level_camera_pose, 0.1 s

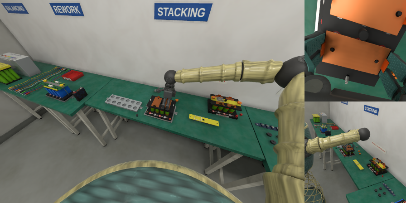R 113 560 548, -1 100 0, 34 1 94, 107. Camera 645, 0 70 71, 100 0 0
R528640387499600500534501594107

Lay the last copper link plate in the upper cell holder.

R528641387499600500534501594100
